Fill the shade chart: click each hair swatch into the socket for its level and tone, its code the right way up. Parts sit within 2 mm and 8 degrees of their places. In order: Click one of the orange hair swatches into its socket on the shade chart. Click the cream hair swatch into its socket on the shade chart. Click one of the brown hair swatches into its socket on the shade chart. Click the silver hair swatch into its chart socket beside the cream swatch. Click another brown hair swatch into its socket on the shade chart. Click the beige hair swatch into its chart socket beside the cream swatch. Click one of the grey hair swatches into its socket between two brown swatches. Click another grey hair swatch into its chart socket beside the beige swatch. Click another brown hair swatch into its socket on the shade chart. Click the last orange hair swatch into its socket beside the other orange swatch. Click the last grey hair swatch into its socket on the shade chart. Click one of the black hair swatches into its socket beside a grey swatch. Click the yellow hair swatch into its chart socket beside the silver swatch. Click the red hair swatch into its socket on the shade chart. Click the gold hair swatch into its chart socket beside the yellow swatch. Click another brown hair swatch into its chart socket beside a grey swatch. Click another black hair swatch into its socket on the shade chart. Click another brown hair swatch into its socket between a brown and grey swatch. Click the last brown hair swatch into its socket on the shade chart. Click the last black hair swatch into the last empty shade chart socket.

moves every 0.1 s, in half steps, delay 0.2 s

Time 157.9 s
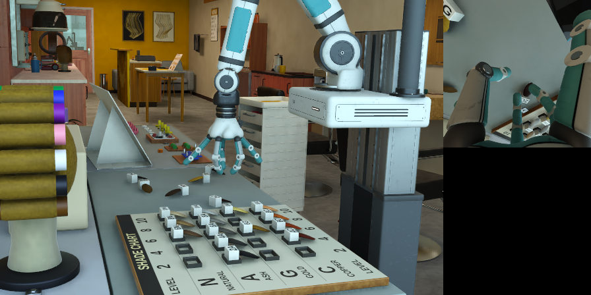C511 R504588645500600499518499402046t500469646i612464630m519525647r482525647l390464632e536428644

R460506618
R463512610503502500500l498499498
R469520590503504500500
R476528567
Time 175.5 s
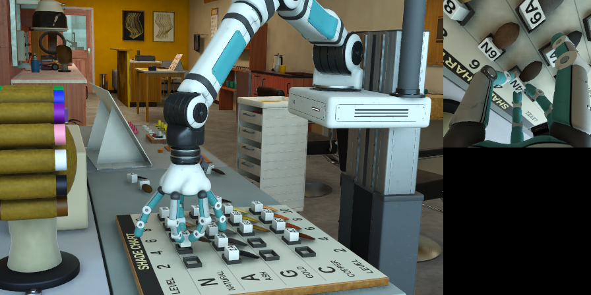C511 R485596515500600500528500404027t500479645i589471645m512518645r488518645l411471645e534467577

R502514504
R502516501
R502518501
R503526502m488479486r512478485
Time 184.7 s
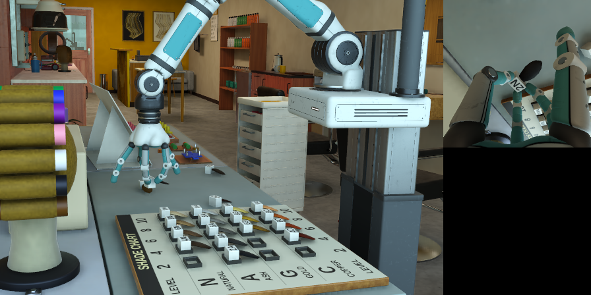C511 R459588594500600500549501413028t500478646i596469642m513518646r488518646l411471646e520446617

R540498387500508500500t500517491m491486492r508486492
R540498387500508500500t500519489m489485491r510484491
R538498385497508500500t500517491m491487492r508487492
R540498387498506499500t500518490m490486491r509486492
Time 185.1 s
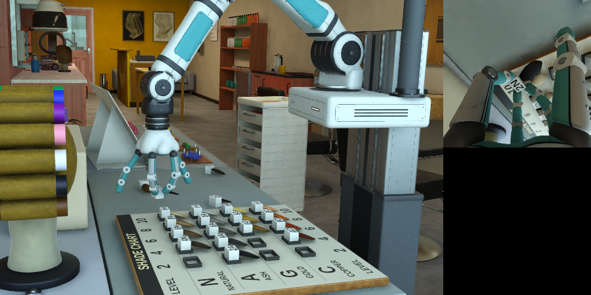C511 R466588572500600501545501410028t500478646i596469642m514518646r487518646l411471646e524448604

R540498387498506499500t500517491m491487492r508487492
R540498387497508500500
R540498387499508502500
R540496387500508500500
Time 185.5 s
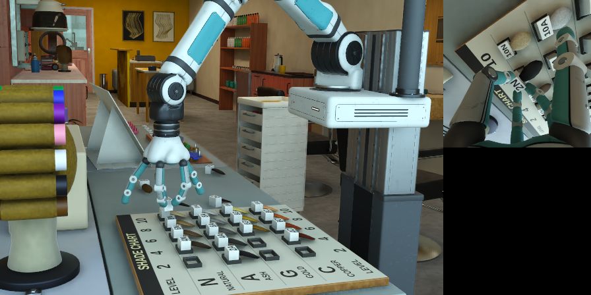C511 R475588544500600500539500408028t500478646i596469642m514518646r488518646l411471646e529453592

R540498387498508499500
R538500388497508500500
R539502391497508500500
R537506397498508499500t500516491
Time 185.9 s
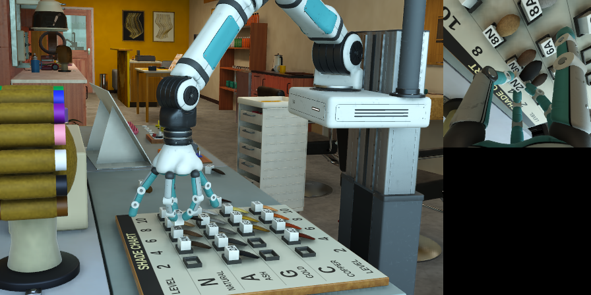C511 R483588519500600501533501406028t500478646i596469642m514518646r488518646l411471646e534461580

R529514416500506500500t500519489m490485491r509486491
R522520439499504502500t500516492m492487493r508487493
R514520465t500516491
R507516485m491487492
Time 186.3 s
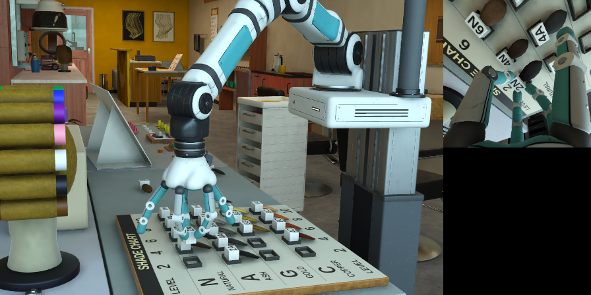C511 R489591501500600501529501404028t500478646i596469642m514518646r488518646l411471646e537472571

R502510497
R502504501
hold
hold
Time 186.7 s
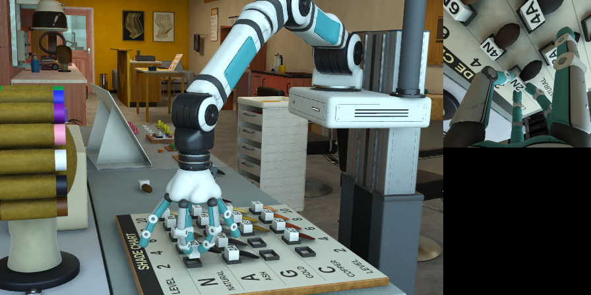C511 R490594498500600500529500404028t500478646i596469642m514518646r488518646l411471646e538476570

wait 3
R501496506
Rm492488493r507487493
hold
hold
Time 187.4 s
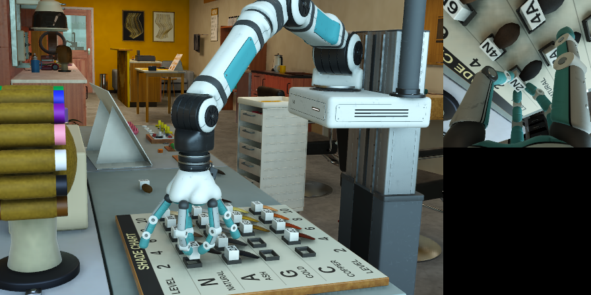C511 R490594498500600500529500404028t500478646i596469642m514518646r488518646l411471646e538475570

R502502501500504500500
R500506500500506500500
R502508501
R502508501
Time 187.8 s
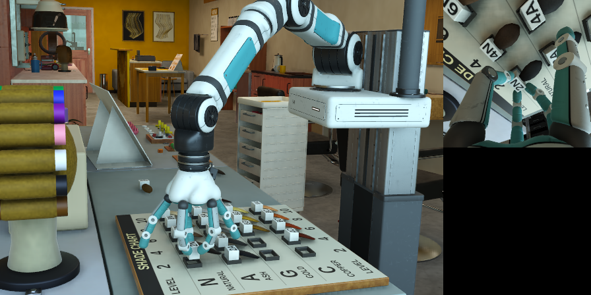C511 R490595498500600500526500404028t500478646i596469642m514518646r487518646l411471646e537476570

R502512501
R502514501
R502518504
R502520504
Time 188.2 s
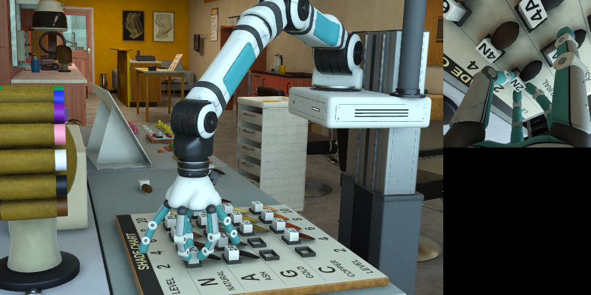C511 R490598498500600500526500403028t500478646i596469642m514518646r487517646l411471646e537479569

R502530504t500519490m490486491r509485491
R502536504t500523486m487483488r512483488
R502536504t500528482m484480485r514480485l499500499
Rt500529481m484479485r515479485
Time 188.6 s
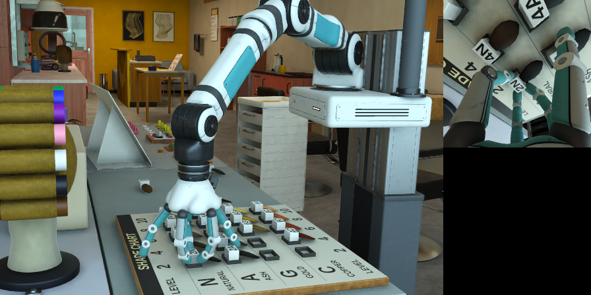C511 R490599497499600500526500403027t500478645i596469642m513517645r488517645l411471646e537480569

R502524504r515479485
R502512504t500529481m484479485
R502502504
R502494504
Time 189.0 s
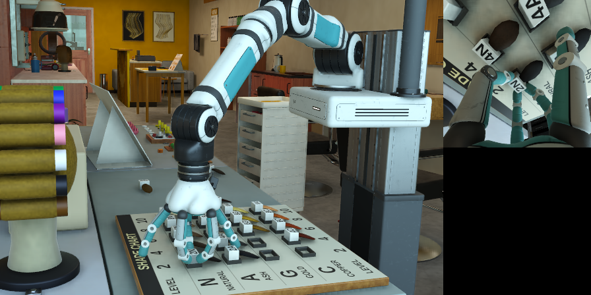C511 R490599497499600500526500403026t500478645i596469642m513517645r488517645l411471645e537480569

R502492504
R502490504
hold
hold
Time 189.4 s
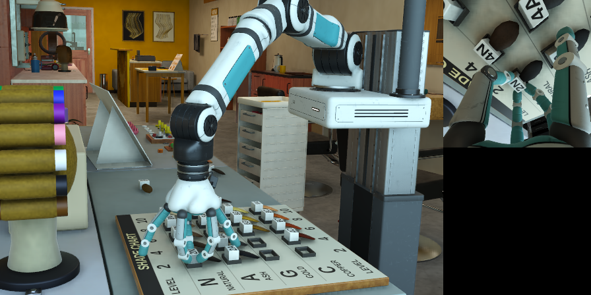C511 R490598498500600500526500403027t500478645i596469642m513518645r488517645l410471645e537479569

R502494504t500522486m488482488r512483488
R503496502t500508497m496494497r504494497
Rt500499500m500501500r500500501
R502494504r500501500
R502492504t500500499m500500499r500500499
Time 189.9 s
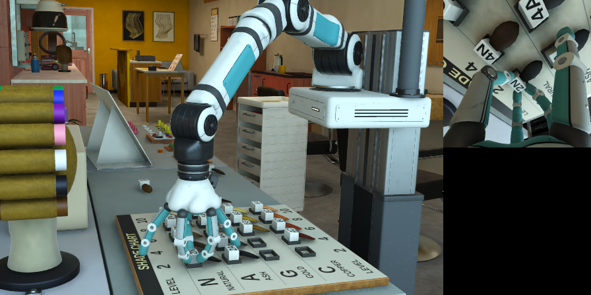C511 R490598498500600500526500403028t500477646i596469642m513518646r488517646l410471645e537478569

R501486506t500500499m500500499r500500499
R500474510500502500500t500497499i501500499m502502499r499502499l498499499
R496464522500506500500t500499500m501500500r500500499
R489460544500510500500t500496500i503499498m503503500r497504499l496499498
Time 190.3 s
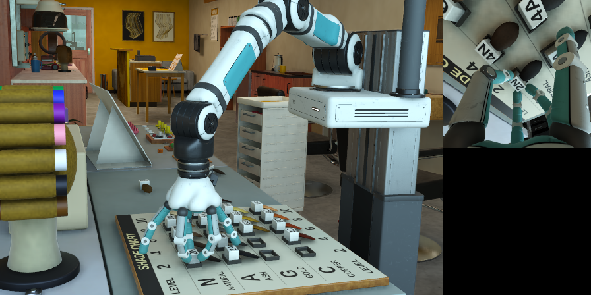C511 R490596498500600500526500403033t500476645i596469642m514521646r486520646l410471645e537476570

R483464568500516500500t500496501i509497494m503503501r496505501l489496494
R475472592500524500500t500496501i511496491m503503501l487496492
R470482608500528500500t500497501i509497493m502502501l487496492
R468490617500530500500l489496492
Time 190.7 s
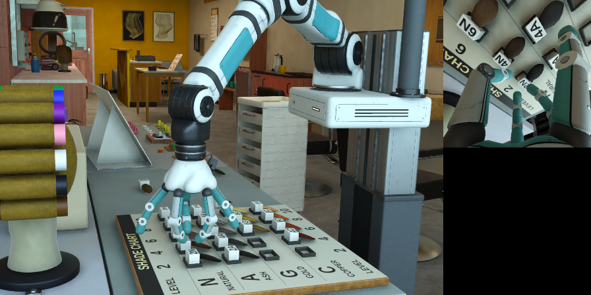C511 R486589511500600500514500401042t500471646i605466636m517524646r483524646l401468639e536464577

R468496620500532500500i504499496l491497493
R467498621500532500500
R467498621501530498500i504499497m500501500l497499497
R467498621501530498500
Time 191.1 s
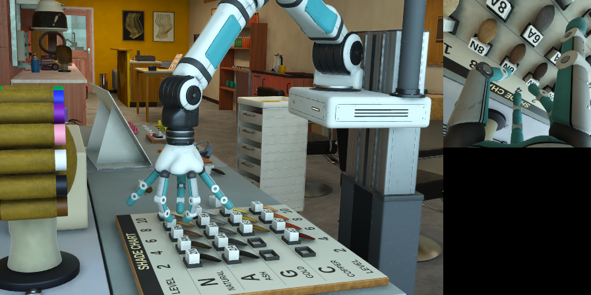C511 R480588533500600499494499400045t500469646i606466635m518525647r482525646l390464631e531454589

R468498620502532501500
R468498620502532501500i504498497l498499498
R467498618502530501500i504499496l497499497
R466498620500530500500i504499496
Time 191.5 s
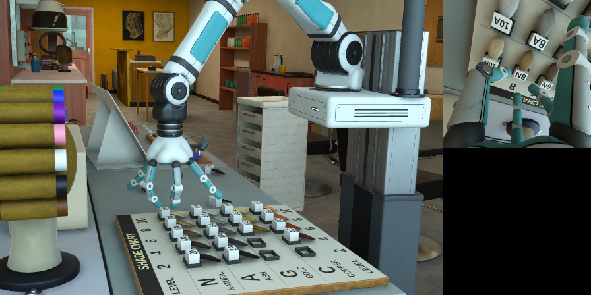C511 R472588559500600500471500404045t500469646i609465633m518525647r482525646l390464631e527448601

R466496620500532500500i503499497
R467498621501532498500
R468498620502530501500
R467498618502530501500
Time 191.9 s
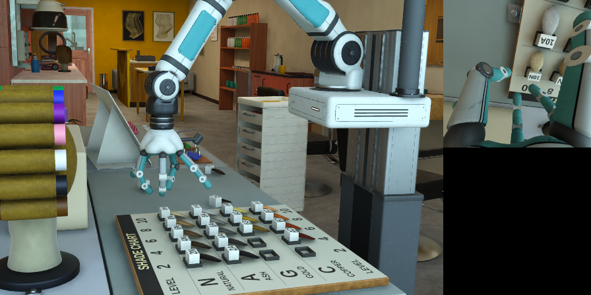C511 R465587584500600499449499414045t500469646i612464629m518525647r482525646l388464630e522445614

R468498620502530501500
R467498621500532500500
R467498621500532500500
R467498618503530500500
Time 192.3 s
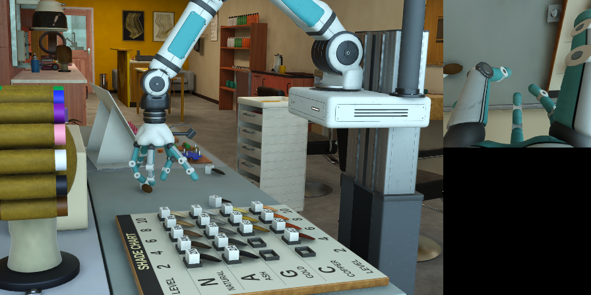C511 R457588609500600500431500427045t500469646i613464629m518525647r482525646l388464630e518445627

R467500618502530501500
R469504615502530501500
R472512608500528500500
R476520587500524500500
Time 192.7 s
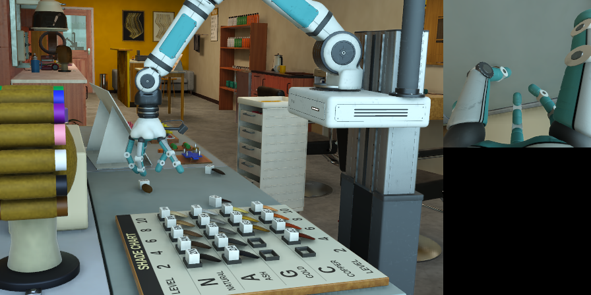C511 R450588635500600500416500445045t500469646i613464629m518525647r482525646l388464630e515447639

R481526567502518501500
R489528540502510501500
R495524519
R501514506
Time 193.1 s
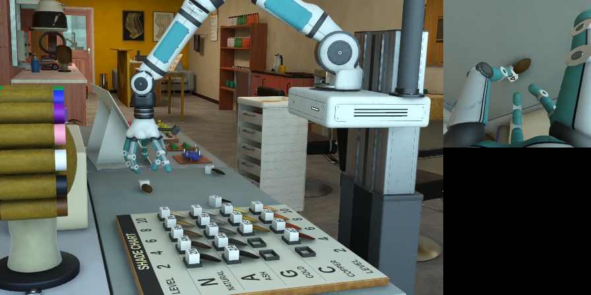C511 R445593652500600500409500459045t500469646i613464629m518525647r482525647l388464630e511453647

R502506501
hold
hold
R503498500500502500500
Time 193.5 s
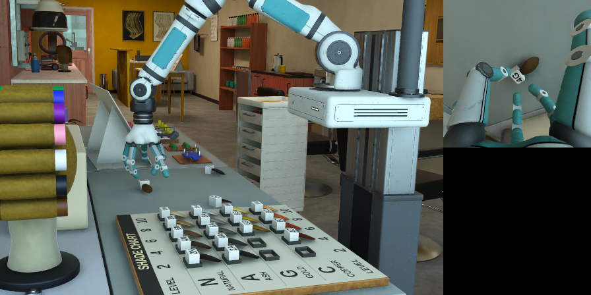C511 R445596653500600500408500460045t500469646i613464629m518525647r482525647l388464630e510455648

hold
R502498501500500500500
R502500501
R502506501
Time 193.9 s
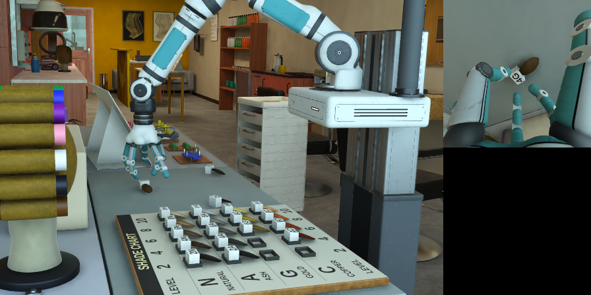C511 R445596653500600500408500460045t500469646i613464629m518525647r482525647l388464630e510455647

R503514500t500501500m499498500r501499500l499500499
R503520500t500504500m497495500r503496500
R502524501t500508500m495493500r505493500
R500518500t500505500m497496500r503496500
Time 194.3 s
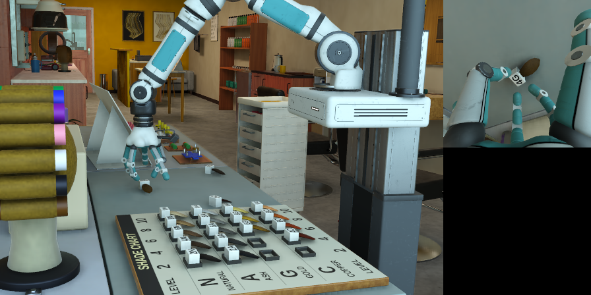C511 R445599653500600500408500460040t500472646i613464629m517523647r484523647l389464631e508457648

R502512501t500504500m497495500r503496500
Rt500501500m499499500r500499500
Rt500512495i497501503m493491495r506491495l499500499
Rt500522487i494502505m487483488r512483489l502501502
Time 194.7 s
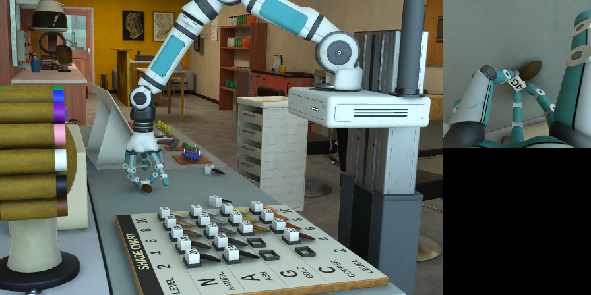C511 R444602653500600500408500460031t500476646i613464629m514519647r486519647l389464631e507459648

Rt500527482m485478484r515479485l505502504
R503492500t500523485i494502505m487481487r513482487l507502505
R503482500t500517490i494502505m491485491r509486491l507502505
R504466495500498500500i494502505l506502504
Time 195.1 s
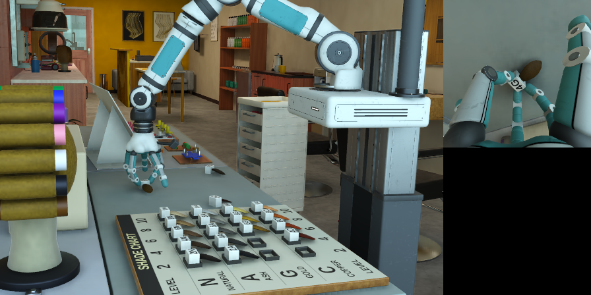C511 R445602653500600500408500460027t500479645i607465634m512518646r488518646l395466636e507458648

R507454491500496500500t500518490i494502504m490484490r509485491l506502504
R518448473500492500500t500519489i494502504l507502504
R533450454500484500500i493502504l507502504
R547462430500476500500i493502504l507502504
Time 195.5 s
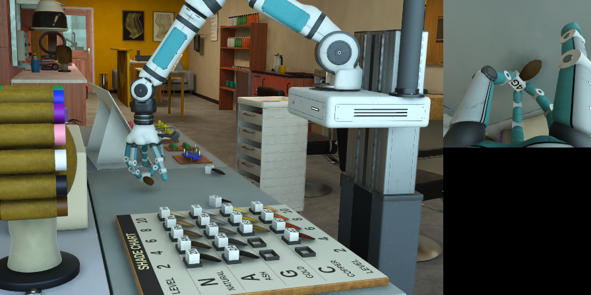C511 R446593651500600500410500457028t500478645i599468640m513518646r488518646l402468641e511452646

R557476410500470500500i494502504l506502503
R564488398500468500500i495502503
R566496395500466500500
R569498394498464499500i499500500r508484490l502500501
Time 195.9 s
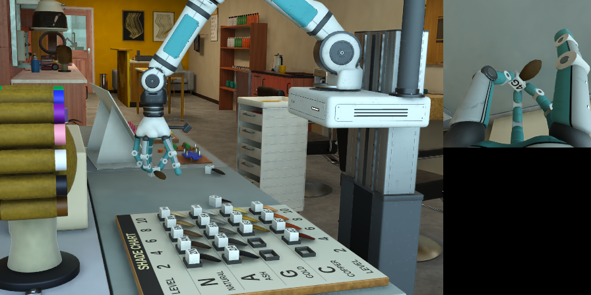C511 R459587630499600500422500437028t500478645i592470644m513518646r488518646l410471645e519443636

R569498394498464499500t500521487i499500500m488482488r510482489
R568498396498466499500t500524485i499500500m486480486r512480487
R568500396498466499500t500527482i498500501m485478484r513478485
R568498396498464499500
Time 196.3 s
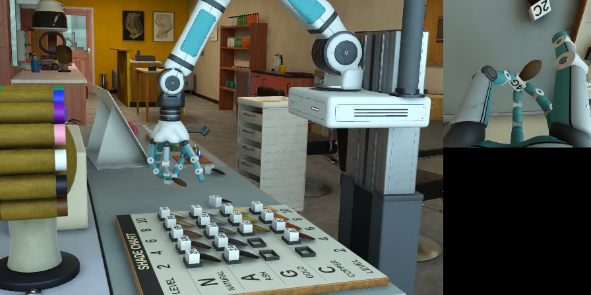C511 R472587609500600500439500421027t500478645i590471645m513518646r488518646l411471645e525439624

R568498396500464500500
R568498396500464500500r513479485
R568498396498466499500t500524485i499501500m487480486r512480487
R568498396498466499500t500525484m487479485r512480486
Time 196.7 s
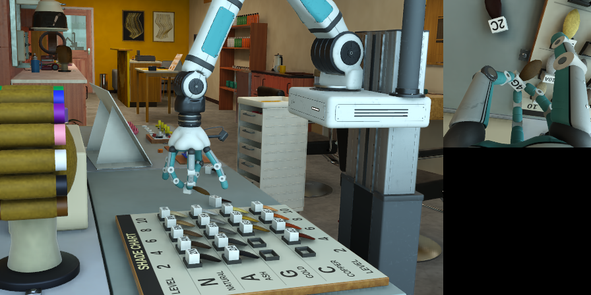C511 R486588586499600501462501408027t500478645i589471645m512518646r488518645l411471645e532437611

R568498396498464499500t500526483m486478484r513479485
R568498396498464499500i501500500
R568498396498466499500t500526482
R568498396498466499500
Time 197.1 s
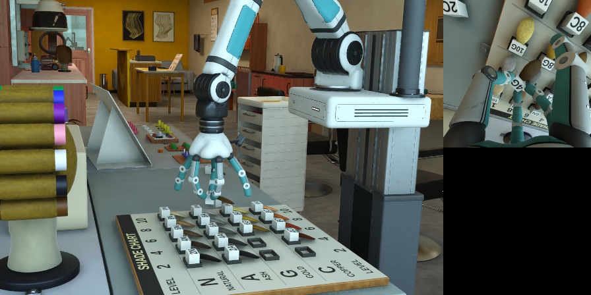C511 R501588563500600501487501401027t500478645i588471645m513518646r488518645l411471645e540438599

R567500397498464499500
R564504400497466500500t500527482m485477483r513478484
R562508406498468499500t500525484m486479485r511479486
R551514424498474499500
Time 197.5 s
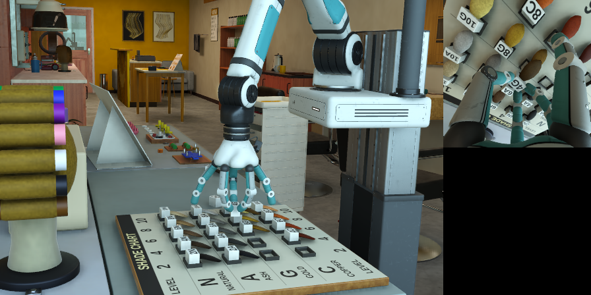C511 R515588541499600501513501401027t500479645i589471646m513518646r488518645l411471645e548441588

R537520443498482499500
R523520467498488499500
R511516486t500521488i499500500m489482488r509482489l501501500
R504510498t500518489m490483489r508484490
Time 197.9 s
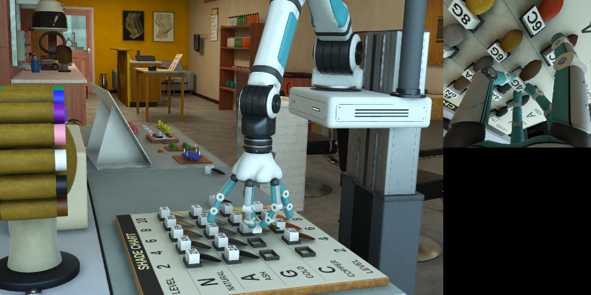C511 R523592527500600501528501404027t500479645i589471646m512518646r488518645l411471645e551447580

R502504501
Rt500519489l499500500
hold
hold
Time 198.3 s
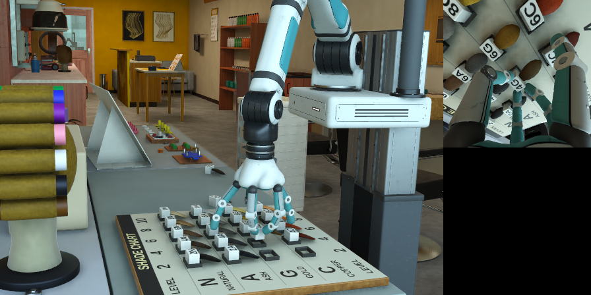C511 R523594527500600500528500404027t500478645i588471646m513517646r488517645l411471645e551448579

R500502503499504502500
R500506500499508502500
R500508500500506500500
R500510500
R500512503
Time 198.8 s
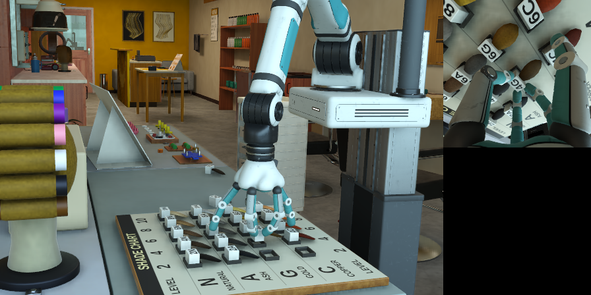C511 R523595526500600500525500403027t500478645i588471646m513517646r488517645l411471645e551449578

R502514501i501500500m491484490r508485491
R502516501
R503518502
R502524504t500523486m489482488r509483489
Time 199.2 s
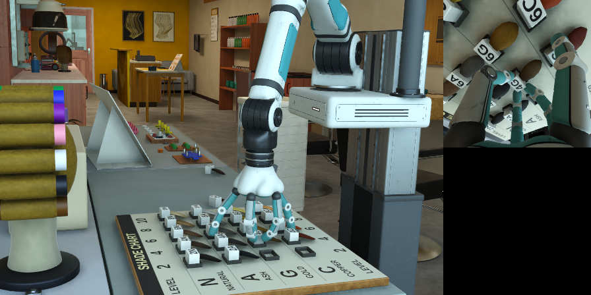C511 R523598526500600500525500403027t500478645i589471645m513517645r488517645l411471645e550451577

R502530504t500526484m486481487r513482487
R502532504t500528482m485479485r514480486
Rr514480486
R502520504
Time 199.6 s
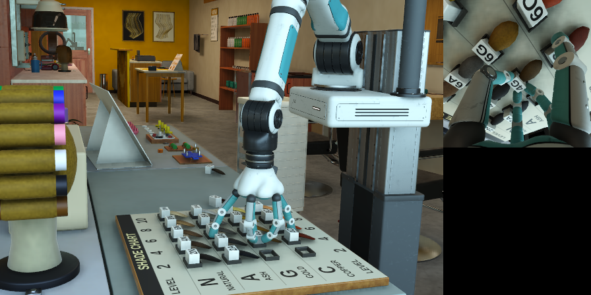C511 R523599526500600500524500403026t500478644i590470645m513517645r489517644l411471645e550452576

R502510504
R502502504
R502496504
R502494504
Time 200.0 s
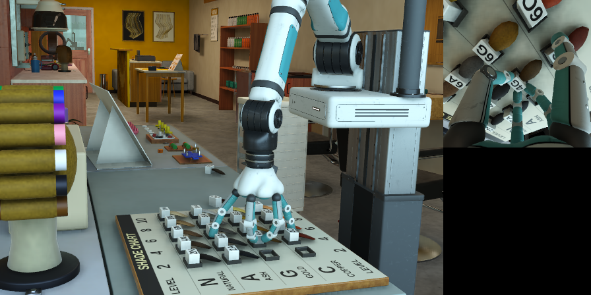C511 R523598526500600500524500403026t500478644i589471645m512517645r489517644l411471645e550451577

hold
R502494501t500523486i499501500m487482488r512483488l501500500
Rt500519489m489485490r510485490
Rt500522487m488483488r511483489
Rt500525484m486481486r513481486l499500500
Rt500521488m489484490r511485490
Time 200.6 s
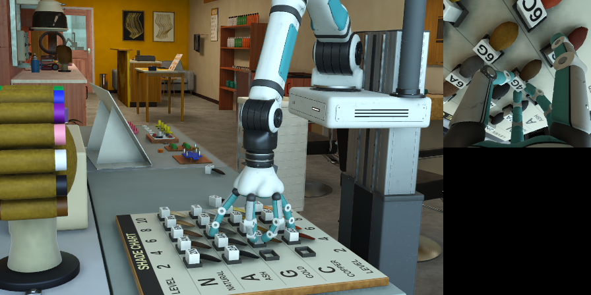C511 R523598526500600500525500403027t500477645i588471645m513518646r488517645l412471646e550451577

R500496503t500507497m496494497r504495497l501500500
Rt500499500m500501500r500501500l501500500
hold
R503496502t500499500m500500499r499500500
R503492502m500500499r499500499
R502486504t500498499i501500500m502502499r498502499
R499476512t500497499i501500500r498503499
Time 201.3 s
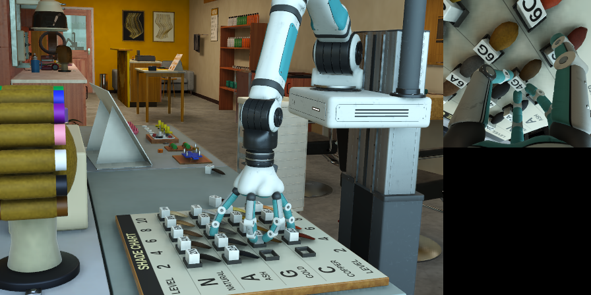C511 R523597526500600500525500403032t500475646i588471646m514520645r487519645l412471646e550450577

R496466525500496500500t500499499m501501500r500501500
R489462547500492500500t500496501i511496494m503504501r497504501l489496494
R482464572500490500500i517494489l487496493
R474474599500486500500i517494488r497504501l483495490
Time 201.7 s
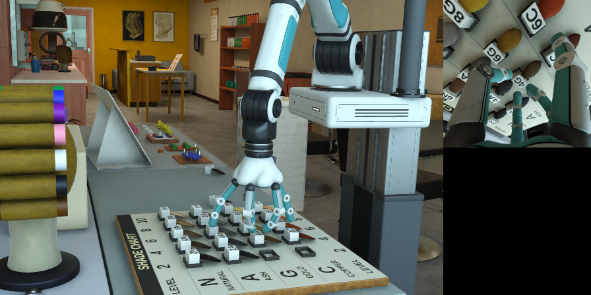C511 R521590533500600500528500404039t500472645i594469643m516522645r485522645l407470643e551445582

R471484616500482500500t500498501i513496491m502502501r498502501l487496491
R469492625500480500500i508498494l490497492
R469496628502480501500i506499496l492497493
R468498630502480501500i503499497
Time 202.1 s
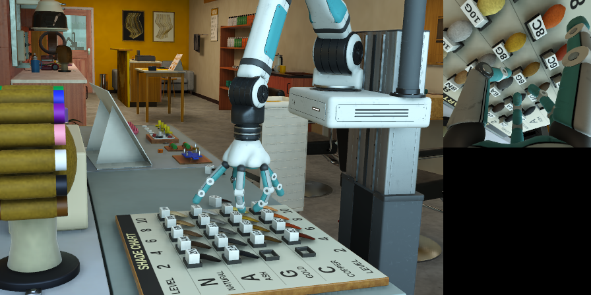C511 R515588558500600499541499409045t500469646i610464632m518525646r482525646l392465633e547436595

R467498628502480501500l497499498
R467498628502480501500i501499499l498500499
R467500628502482501500i504499497
R469506625502482501500
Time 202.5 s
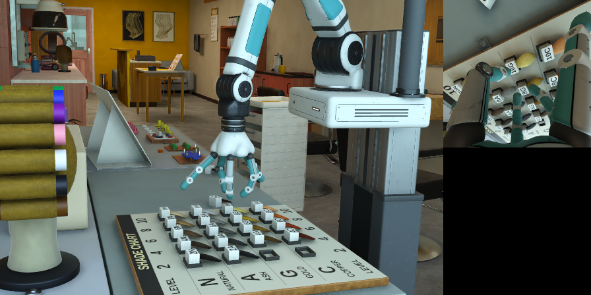C511 R508587581500600499552500415045t500469646i610464632m518525646r482525646l387463629e542432608

R471512616503482500500i502500498
R475520597503484500500
R481526574500488500500
R489528544i502499498
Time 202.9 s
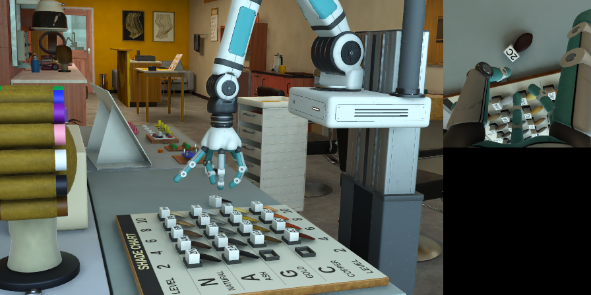C511 R502590606500600500563500422045t500469646i611464631m518525646r482525646l387464629e535432620

R496524522502498501500i503499497
R499516507
R502508504i501499499
Ri501499499
